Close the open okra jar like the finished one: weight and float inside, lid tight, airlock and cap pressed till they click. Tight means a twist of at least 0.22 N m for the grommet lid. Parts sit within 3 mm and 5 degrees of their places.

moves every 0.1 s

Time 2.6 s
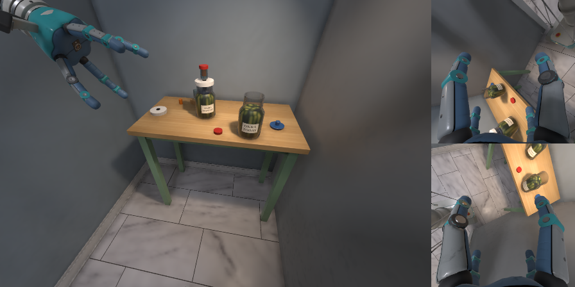C540 R539492292489590543597500525126t500427623i572500623m500572623r428500623e564390224 L456520325580560491462539416126t500573623i573500623m500427623r427500623e365492276 E517539

R500499499 L500499499
B495500506
B483500520
B469499539
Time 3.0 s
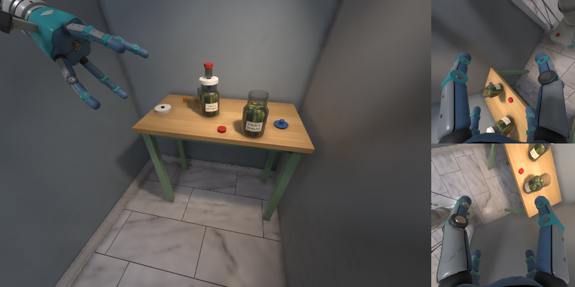C540 R539492291489590542597500525126t500427623i572500623m500572623r428500623e564390223 L456520325580560491462538416126t500573623i573500623m500427623r427500623e366492278 E517539

R497496493 L497496493 B459499551
B456501555
R500499501 B460502556
L500501504 B470502551
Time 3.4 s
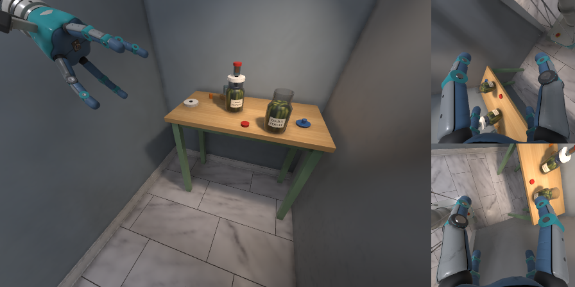C540 R539492292489590543597500525126t500427623i572500623m500572623r428500623e565390225 L456520325580560492462539416126t500573623i573500623m500427623r427500623e367492280 E517539

B485502534
L502499501 B497502524
B504501524
B509501533
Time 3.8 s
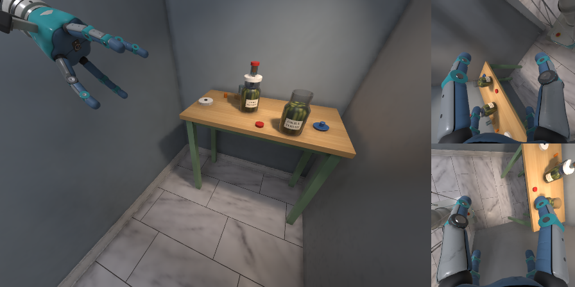C540 R539492292489590543597500525126t500427623i572500623m500572623r428500623e564390222 L456520325580560492462539416126t500573623i573500623m500427623r427500623e366492277 E517539

L499499499 B513502544
B515503551
B518505556
B520506561
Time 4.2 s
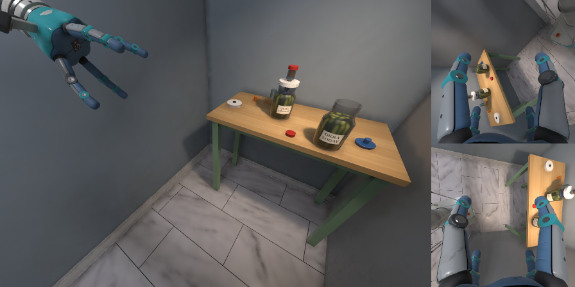C540 R539492292489590543597500525126t500427623i572500623m500572623r428500623e564390221 L456520325580560491462539416126t500573623i573500623m500427623r427500623e367492279 E517539

B521507559
B520509552
B518511545
B516512534
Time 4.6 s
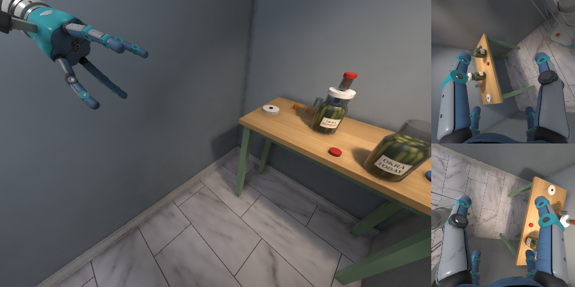C540 R539492292489590543597500525126t500427623i572500623m500572623r428500623e564390222 L456520325580560491462539416126t500573623i573500623m500427623r427500623e366492277 E517539

R500499499 B513514522
B510515510
R501499498 L501498499 B507516503
hold
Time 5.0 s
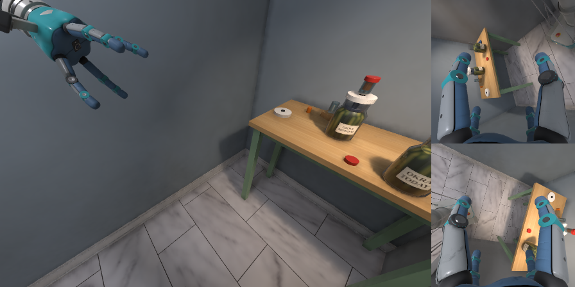C540 R539492292489590543597500525126t500427623i572500623m500572623r428500623e564390224 L456520325580560491462539416126t500573623i573500623m500427623r427500623e365492275 E517539

hold
hold
hold
hold
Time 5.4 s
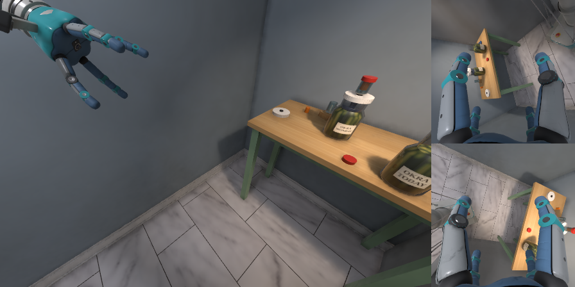C540 R539492292489590543597500525126t500427623i572500623m500572623r428500623e564390224 L456520325580560491462539416126t500573623i573500623m500427623r427500623e365492276 E517539

hold
R497503502500504502500 L505502502504499502500t500494500i494500500m500506500r506500500 B500500500
R494508504500508505500 L511506504508498505500t500488500i488500500m500512500r512500500
R489516505499515511500 L518512506514496509500t500488500i488500500m500512500r512500500
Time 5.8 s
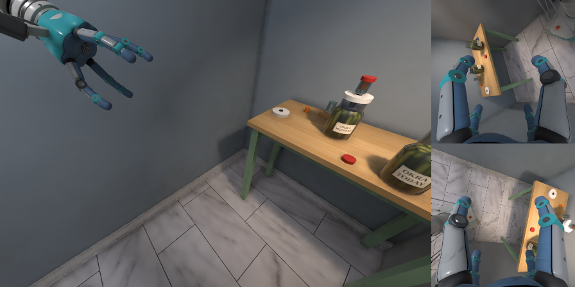C540 R537495293488589544599506516126t500427623i572500623m500572623r428500623e562391226 L460522327577564499462544419115t500564624i564500624m500436624r436500624e366492277 E517539

R486524509498522516500 L526517510518495512500t500491500i489500500m500511500r511500500
R485532512497525518500 L532521513520495514500t500494500i489500500m500511500r511500500
R484536510497526518500 L534522512522495516500t500495500i489500500m500511500r511500500
R485541507496527519500 L537523510523495518500t500495500i489500500m500511500r511500500
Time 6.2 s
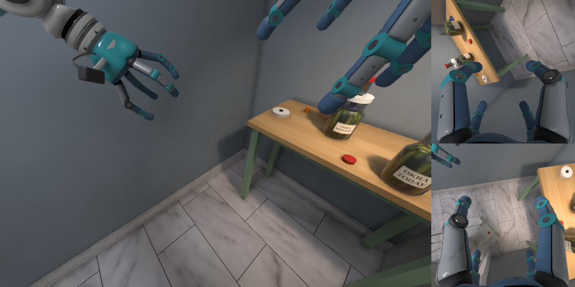C540 R530510297481587546592532477126t500427623i572500623m500572623r428500623e553398238 L474533332560576526456558432094t500556624i552500623m500448623r448500623e374495286 E517539

R486544505495527520500 L538522509523495519500t500494500i489500500m500511500r511500500
R489547504495527521500 L536520508521495519500t500493500i489500500m500511500r511500500
R491549503494527521500 L532517506518496518500t500492500i488500500m500512500r512500500
R491551499493526520500e524551545 L523512503514497514500t500491500i488500500m500512500r512500500
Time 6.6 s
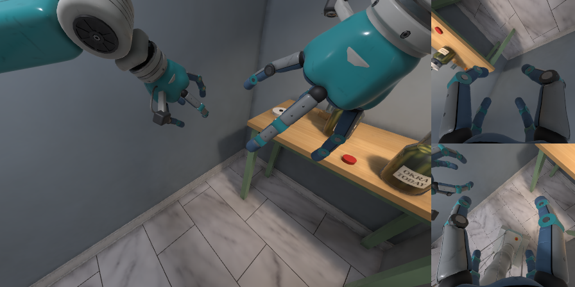C540 R525532299473584547560553441126t500427623i572500623m500572623r428500623e553414257 L488542335536578551443562446073t500547624i539500624m500461624r461500624e395507298 E517539

R493551497493525520500 L514506501509498509500t500491500i488500500m500512500r512500500
R495550496493525520500 L507502500t500489500i494500500m500506500r506500500
R497550495493523519500 L502500499501499501500t500488500i494500500m500506500r506500500
R499551493492522519500 L499499499t500487500i496500500m500504500r505500500
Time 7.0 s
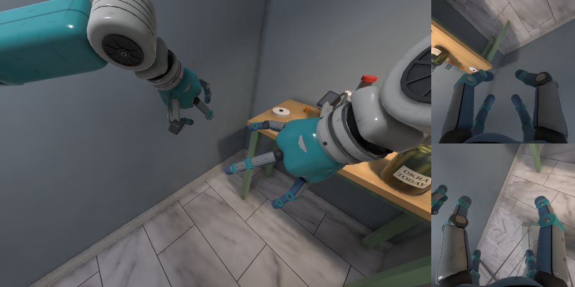C540 R524555298466580549517557419126t500427623i572500623m500572623r428500623e568441273 L491543336531577556441562448050t500534624i530500624m500470624r470500624e403510300 E517539

R500551491492522519500 Lt500492498i486500496m500514496r514500496
R502552489491521518500e535573503 Lt500497500i498500500m500502500r502500500e499499500
R503551488491520517500e533572494 Lt500498500r499500500
R503550487491519517500e534572485 Li504500501m500496501
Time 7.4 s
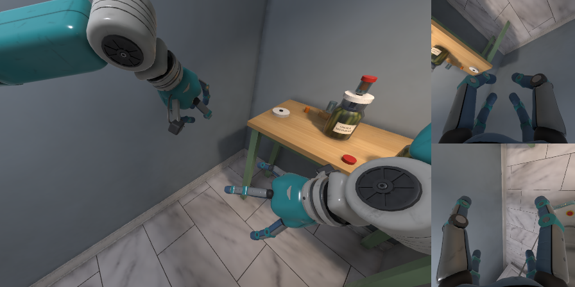C540 R524578294461577551475544414126t500427623i572500623m500572623r428500623e584473275 L491544336531577556441562448040t500528623i525500623m500475623r475500623e403510300 E517539

R505550486491518518500e533570477
R507549485491518517500e529566470
R507549484490518517500e525563464
R508549483490517517500e522560458
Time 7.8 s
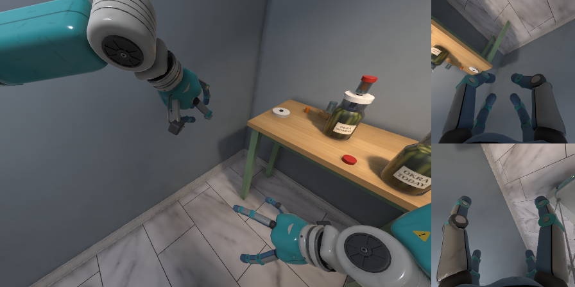C540 R527600288454573552443521421126t500427623i572500623m500572623r428500623e597502262 L491544336531577556441562448040t500527623i526500623m500474623r473500623e402509300 E517539

R510548481490516516500e517557452 L500498499
R510543482491515515500e512549451
R509537484492513513500
R507528487495508508500
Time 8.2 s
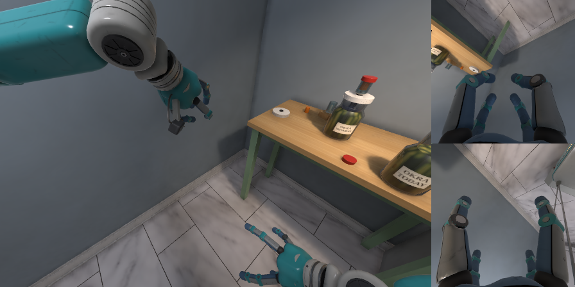C540 R531619281450569552425497434126t500427623i572500623m500572623r428500623e602524242 L491543336531577556441562448040t500527623i526500623m500474623r473500623e402510300 E517539

R506519490498503503500
R503509495 L500499500
hold
hold
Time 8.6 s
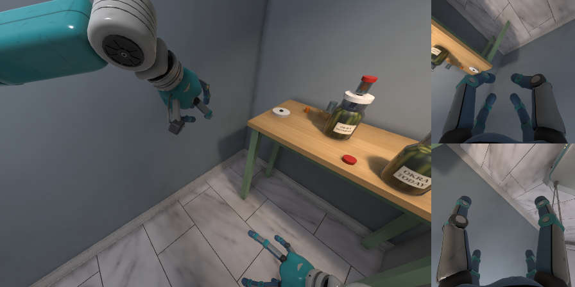C540 R532623279450569552425495434126t500427623i572500623m500572623r428500623e602529235 L491544336531577556441562448040t500527623i526500623m500474623r473500623e403510300 E517539

hold
hold
hold
R499497499 L500498498
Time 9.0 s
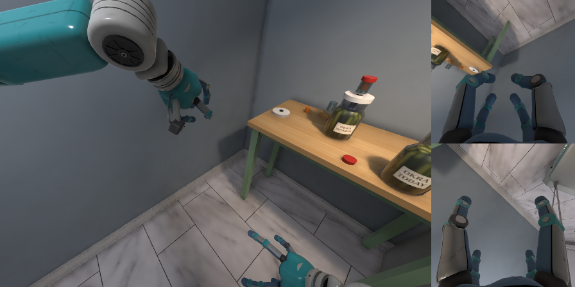C540 R532623279450569552425495434126t500427623i572500623m500572623r428500623e602529235 L491544336531577556441562448040t500527623i526500623m500474623r473500623e403510300 E517539

L500497498
hold
hold
hold
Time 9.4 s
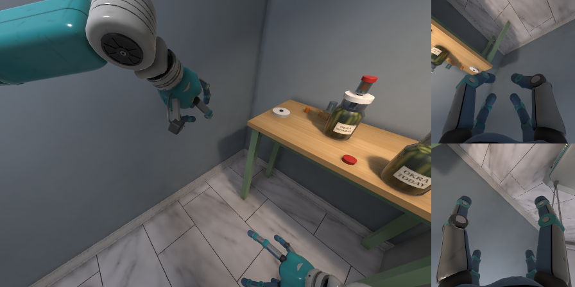C540 R532622279450569552425495434126t500427623i572500623m500572623r428500623e602529236 L491543336531577556441562448040t500527623i526500623m500474623r473500623e403509300 E517539

Re501502496
R499499500e503508486
Re504512477
R500498499e503512475
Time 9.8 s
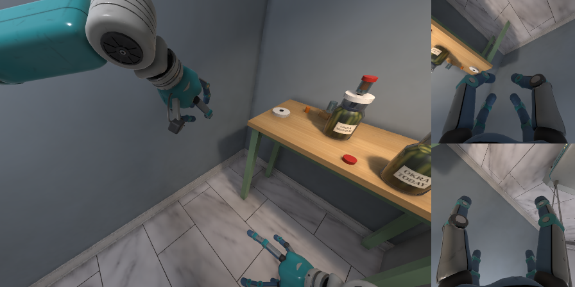C540 R532622279450569552425495434126t500427623i572500623m500572623r428500623e603531230 L491543336531577556441562448040t500527623i526500623m500474623r473500623e403509300 E517539

Re501510477
R500498500e499510480
Re498509482
R499498500501500500500e497508483
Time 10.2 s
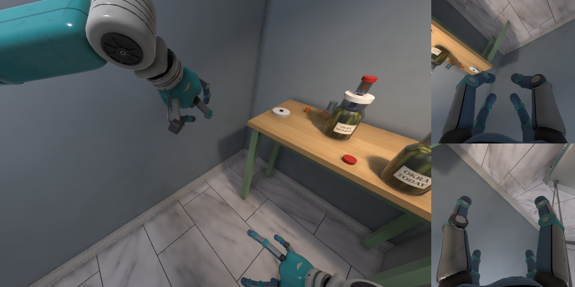C540 R532622279450569552425495435126t500427623i572500623m500572623r428500623e603536222 L491543336531577556441562448040t500527623i526500623m500474623r473500623e403509300 E517539

Re496508485
R500499500e496507486
Re496506487
R500499500e496506488
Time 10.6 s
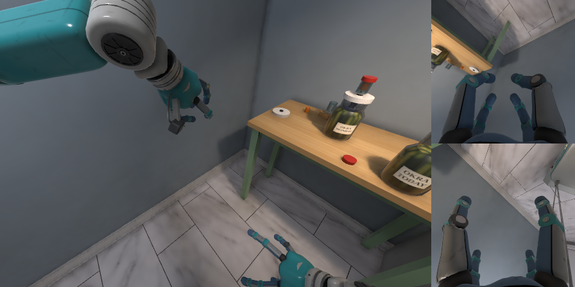C540 R532622279450569552425495435126t500427623i572500623m500572623r428500623e602539215 L491543336531577556441562448040t500527623i526500623m500474623r473500623e403509300 E517539

Re495506488
R499498500501500500500
R500498500e494506488
Re493507486
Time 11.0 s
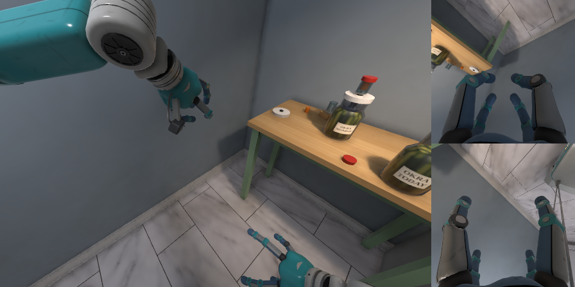C540 R532622279450569552425495435126t500427623i572500623m500572623r428500623e600541211 L491543336531577556441562448040t500527623i526500623m500474623r473500623e403509300 E517539

Re493506487
R500499500e492506488
Re491506487
hold
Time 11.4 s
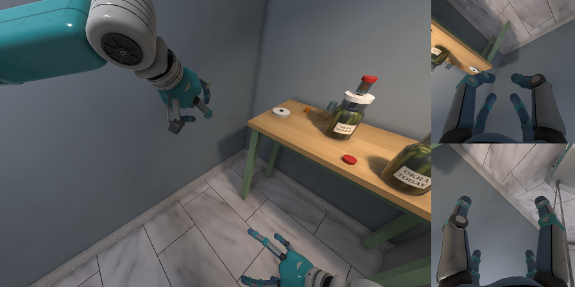C540 R532622279449569552425494434126t500427623i572500623m500572623r428500623e597543205 L491543336531577556441562448040t500527623i526500623m500474623r473500623e403509300 E517539

hold
hold
hold
R500499500500501499500e495503494
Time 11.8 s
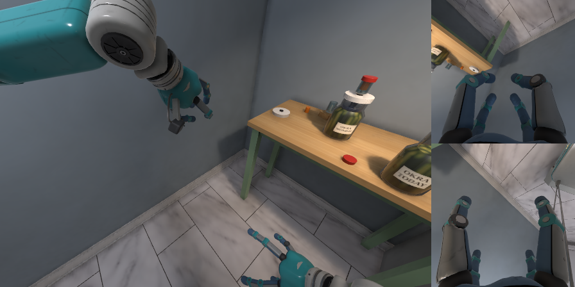C540 R532622279450569552425495434126t500427623i572500623m500572623r428500623e596544204 L491543336531577556441562448040t500527623i526500623m500474623r473500623e403509300 E517539

Re491505489
Re488506486
Re486506485
R501499500e483506485
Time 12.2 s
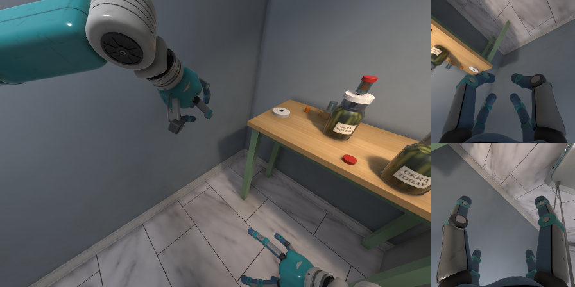C540 R532622279450569552424495435126t500427623i572500623m500572623r428500623e591546199 L491543336531577556441562448040t500527623i526500623m500474623r473500623e403509300 E517539

Re480506485
Re477507485
Re475507485
Re475505487
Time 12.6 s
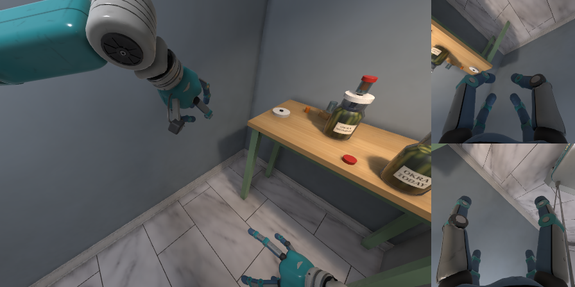C540 R532622279450569552425494435126t500427623i572500623m500572623r428500623e582549192 L491543336531577556441562448040t500527623i526500623m500474623r473500623e403509300 E517539

R500499500
hold
hold
hold
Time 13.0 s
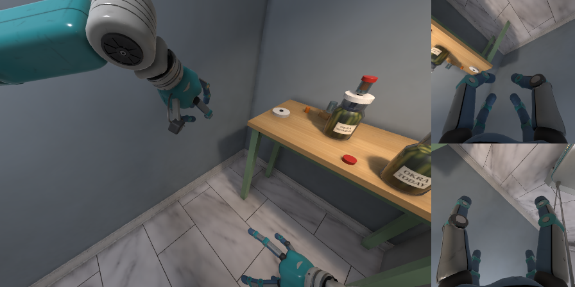C540 R532622279450569552425495435126t500427623i572500623m500572623r428500623e578550191 L491543336531577556441562448040t500527623i526500623m500474623r473500623e403509300 E517539

hold
B501500499
B504500494
B508500486
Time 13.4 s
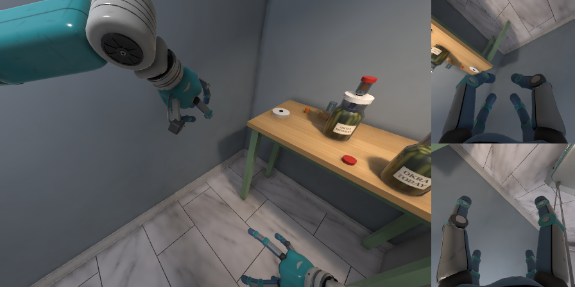C540 R532622280450569552425495435126t500427623i572500623m500572623r428500623e578550191 L491543336531577556441562448040t500527623i526500623m500474623r473500623e402510300 E517539

B513500476
R501499499 L501499500 B518499467
B523498459
B528497454
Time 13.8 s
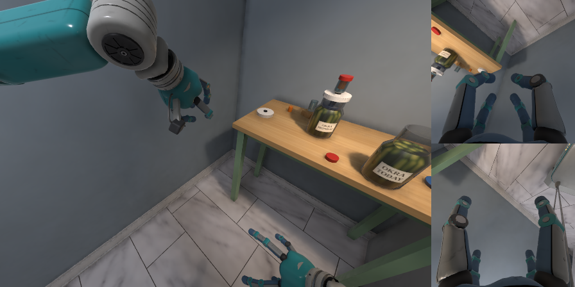C540 R532622279450569552425495435126t500427623i572500623m500572623r428500623e578550191 L491543336531577556441562448040t500527623i526500623m500474623r473500623e401510297 E517539

L501499501500501500500 B532497449
B535496446
B539494443
B543493441
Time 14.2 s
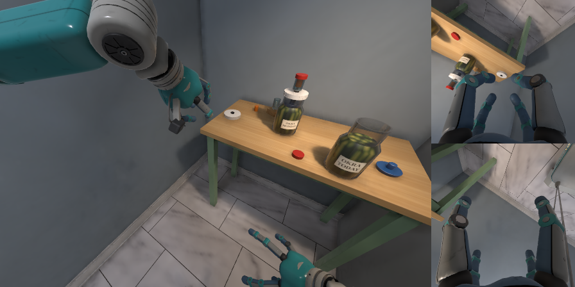C540 R532622279450569552425495435126t500427623i572500623m500572623r428500623e579550191 L491543336531577556440562449040t500527623i526500623m500474623r473500623e400509296 E517539

B545492441
B547491440
L500499499 B549490440
B550488439
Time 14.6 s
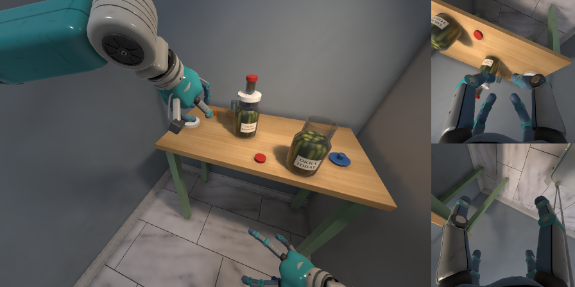C540 R532622279450569552425495435126t500427623i572500623m500572623r428500623e578550190 L491543336531577556440562449040t500527623i526500623m500474623r473500623e400509295 E517539

B550487437
B550486438
B549484440
R501499500 B548482441
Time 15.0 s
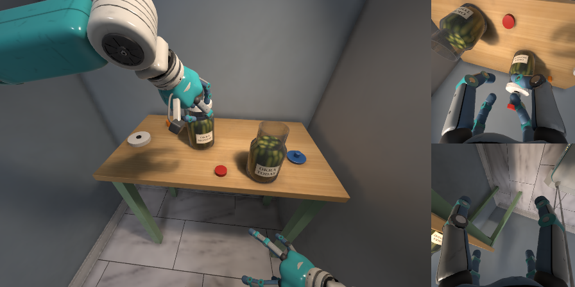C540 R532622279450569552425495435126t500427623i572500623m500572623r428500623e579550191 L491543336531577556440562449040t500527623i526500623m500474623r473500623e400509295 E517539

B547481443
B546479446
B545477450
B544476454
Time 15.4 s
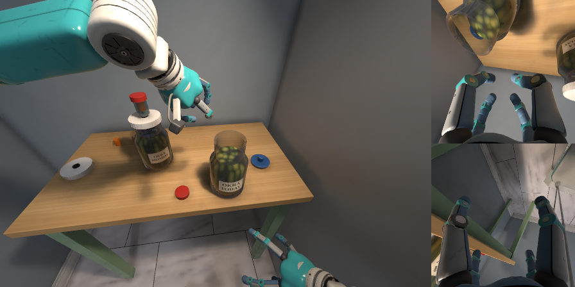C540 R532622279450569552425495435126t500427623i572500623m500572623r428500623e579550191 L491543336531577556440562449040t500527623i526500623m500474623r473500623e400509296 E517539

B542475459
B540474465
B536473471
B532472478
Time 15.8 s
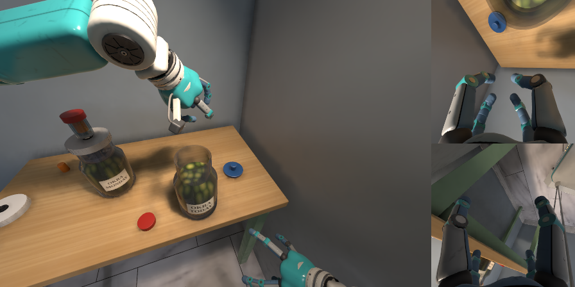C540 R532622279450569552425495435126t500427623i572500623m500572623r428500623e578550190 L491543336531577556440562449040t500527623i526500623m500474623r473500623e401509297 E517539

B528471486
L499499499 B522471493
B516470500
B511469508
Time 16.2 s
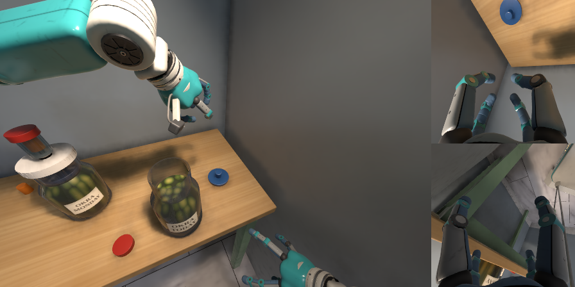C540 R532622279450569552425494435126t500427623i572500623m500572623r428500623e578549190 L491543335531577556440562449040t500527623i526500623m500474623r473500623e402509299 E517539

L499497497500499500500
hold
hold
L500499500
